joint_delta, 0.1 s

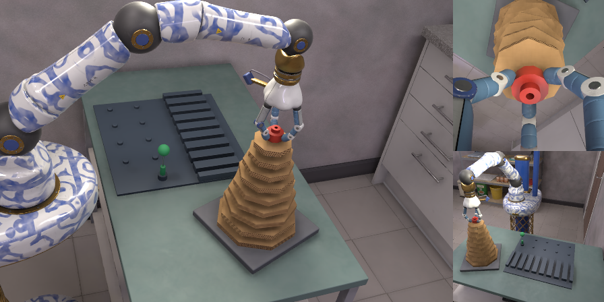R joints 10 42 1 59 -1 79 -16, 632 -91 326, 1 0 -100, 99 12 1, 36, tips 0 -25 147, 24 13 146, -21 13 146. Torso joints 580. Base. Camera 43 -947 1091, 37 68 -63, 91 -39 11

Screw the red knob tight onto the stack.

R474500448502539499747485t500509497i488495495m510493495 B500500500
